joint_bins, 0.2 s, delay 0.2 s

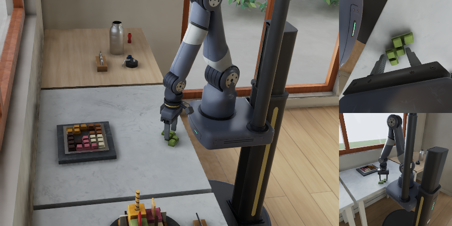R joints -22 25 130 0 24 59, 286 89 848, 1 0 -100, 61 79 1, 57. Torso joints 493. Base. Camera 698 1519 1836, -23 -82 -52, -97 23 6

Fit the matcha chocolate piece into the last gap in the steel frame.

128 127 128 128 129 128 121 128 128 128 128
